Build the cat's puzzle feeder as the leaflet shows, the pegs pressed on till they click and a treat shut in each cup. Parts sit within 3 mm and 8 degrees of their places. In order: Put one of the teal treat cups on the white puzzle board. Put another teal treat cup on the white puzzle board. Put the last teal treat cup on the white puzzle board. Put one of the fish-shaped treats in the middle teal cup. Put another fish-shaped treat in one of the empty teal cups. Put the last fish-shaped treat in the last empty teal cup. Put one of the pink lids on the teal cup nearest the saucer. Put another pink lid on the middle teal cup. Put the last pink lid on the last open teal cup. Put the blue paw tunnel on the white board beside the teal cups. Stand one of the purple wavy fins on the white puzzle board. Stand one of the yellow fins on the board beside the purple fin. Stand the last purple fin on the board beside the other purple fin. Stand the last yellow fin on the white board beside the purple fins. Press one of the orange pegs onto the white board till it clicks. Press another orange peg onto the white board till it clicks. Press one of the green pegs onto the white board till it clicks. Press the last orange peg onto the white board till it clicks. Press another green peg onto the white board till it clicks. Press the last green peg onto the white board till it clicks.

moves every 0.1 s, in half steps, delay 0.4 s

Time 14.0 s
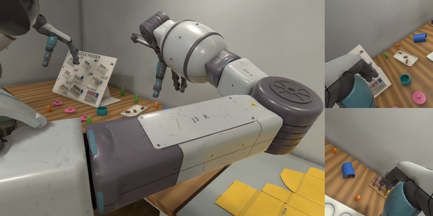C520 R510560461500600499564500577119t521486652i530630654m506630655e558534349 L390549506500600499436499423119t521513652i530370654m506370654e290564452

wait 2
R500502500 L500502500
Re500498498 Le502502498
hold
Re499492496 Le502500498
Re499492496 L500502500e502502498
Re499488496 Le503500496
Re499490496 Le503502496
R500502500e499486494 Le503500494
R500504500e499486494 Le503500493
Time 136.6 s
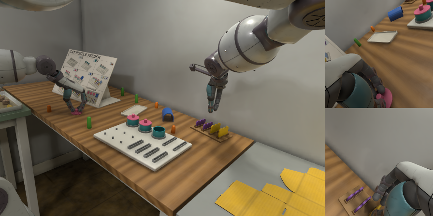C520 R561583486500600500542500591018t521539653i534577655m509578654e570478360 L397609518500600500418500443010t522454651i533424654m509425653e282548440

Lt500495500i500507500m500505500
L498500500t500497500i500507500m500503500
L498498500t500496499i499502499m500501499
Lt501492497i498502498m500503498
L500500500t501490496i498502497
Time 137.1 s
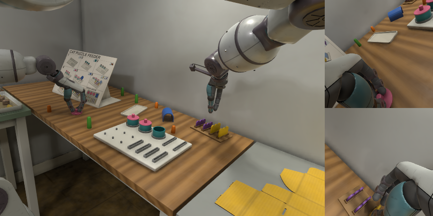C520 R561583486500600500542500591018t521539653i534577655m509578654e570478360 L397609518500600500418500443006t522455654i534428655m509428655e282548440

Lt501492497i499504498m500504498
hold
L500494498
L503476496
L511456494
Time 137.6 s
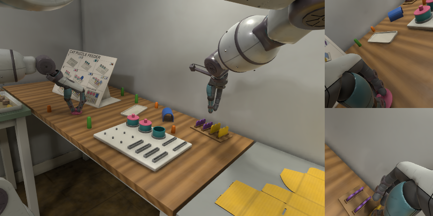C520 R561583486500600500542500591018t521539653i534577655m509578654e570478360 L397609518500600500418500443003t522453653i534430655m509430655e281548440

L530440481
L549436466
L568446454
L581460446
L591476440500502500500
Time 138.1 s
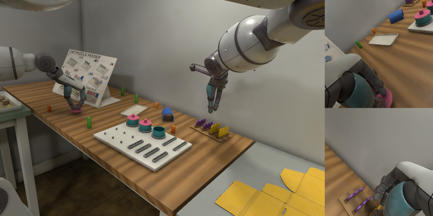C520 R561583486500600500542500591018t521539653i534577655m509578654e570478360 L398604517500600500418500443002t522453653i534430655m509430654e281547441

L593484438
L593490438498502500500
L591494438498502500500e586556496
L591496438e589554490
L593498438
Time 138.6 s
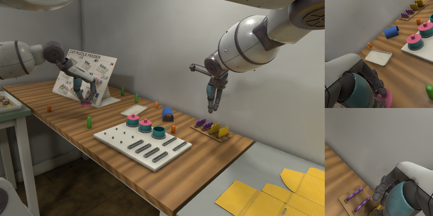C520 R561583486500600500542500591018t521539653i534577655m509578654e570478360 L416591504500600500417500444002t522453653i534430655m509430654e292555444

L593494440500502500500
L593498438
L594496442
L596496445
L597496449500502500500
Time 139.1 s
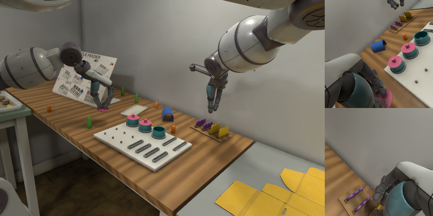C520 R561583486500600500542500591018t521539653i534577655m509578654e570478360 L441589488500600500417500444002t522453653i534430655m509430654e315569443

L600496454
L603494460
L606496469500502498500
L606498479e590488529
L602502488e572466570
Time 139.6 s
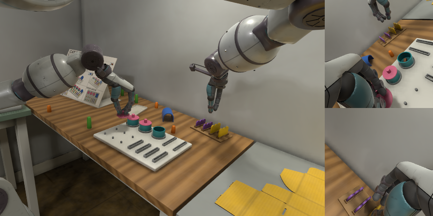C520 R561583486500600500542500591018t521539653i534577655m509578654e570478360 L467589473500600499416499445002t522453653i534430655m509430654e341578440

L586514498e557466566
L563526500e542482526
L537532497
L516526499
L502518500
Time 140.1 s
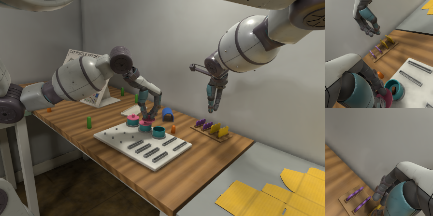C520 R561583486500600500542500591018t521539653i534577655m509578654e570478360 L495588465500600500416499446002t522453653i534430655m509430654e367577446

hold
hold
hold
L500502500
L498504500
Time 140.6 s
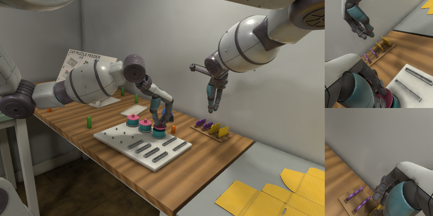C520 R561583486500600500542500591018t521539653i534577655m509578654e570478360 L505594465500600499416499446002t522453653i534430655m509430654e373575449

L496508499500502498500
L498510502
L498510502
L500510500
L500510498
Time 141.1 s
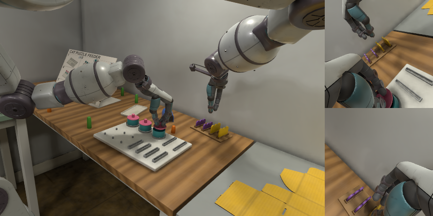C520 R561583486500600500542500591018t521539653i534577655m509578654e570478360 L505595465500600499416500446002t522453653i534430655m509430654e372575449

L500510500
L500508500
L500500500
hold
hold
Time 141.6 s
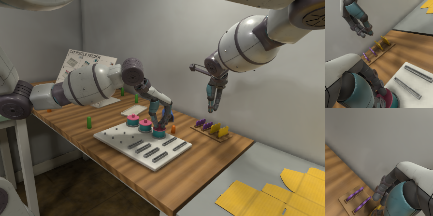C520 R561583486500600500542500591018t521539653i534577655m509578654e570478360 L504597465501600499415501447002t522453653i534430655m509430654e371576448

hold
hold
hold
Lt500495498i499503499m500503499
L500498500t500498500i500501500m500501500
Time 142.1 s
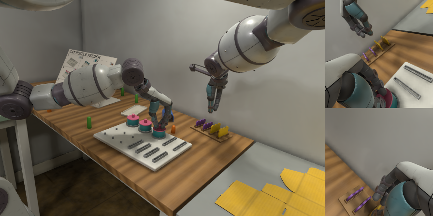C520 R561583486500600500542500591018t521539653i534577655m509578654e570478360 L504597465501600499415501447002t522453653i534430655m509430654e371576448

Lt500501500i500499500m500499500
hold
Lt500501500i500499500m500499500
Li500499500m500499500
Lt500503500i500497500m500496500
Lt500507500i500492500m500492500
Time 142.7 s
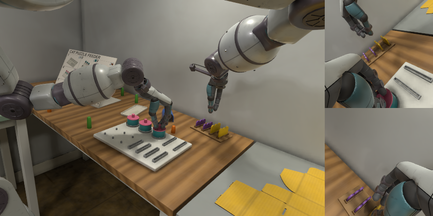C520 R561583486500600500542500591018t521539653i534577655m509578654e570478360 L504597465501600499415501447004t522454653i534429655m509429655e371576448

L500492500t500510500i499489500m500489500
L500482500t500511500i499490500m500490500
L500470502i500494500m500494500
L501462504i500498500m500498500
L503458517
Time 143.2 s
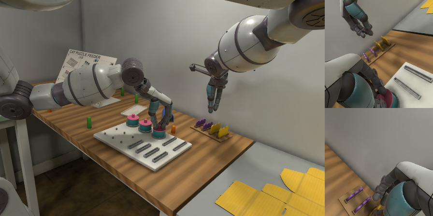C520 R561583486500600500542500591018t521539653i534577655m509578654e570478360 L504597465501600499415501447012t522457653i534425655m509425654e371576448

L507460528
L507468528
L504478521
L502488511
hold
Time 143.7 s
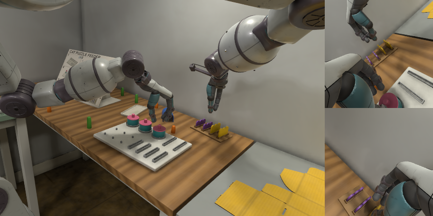C520 R561583486500600500542500591018t521539653i534577655m509578654e570478360 L504589466502600500415501447032t522468653i534416655m509416654e373574450

hold
hold
L504504523500506498500t500501500i500499500m500499500
L509510549502514498500t500505500i500496500m500496500
L513514572503520496500t500508500i500492500m500492500
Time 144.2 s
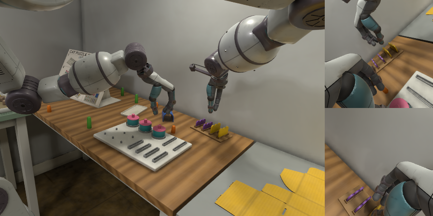C520 R561583486500600500542500591018t521539653i534577655m509578654e570478360 L505584471501600499415501447032t522468653i534416655m509416654e376572454

L516518586503526493500t500511500i500490500m500490500
L518522599502528490500t500511500i500489500m500489500
L519522605502530490500t500512500i500489500m500489500
L519522603502530490500i500492500m500492500
L518524599502530488500
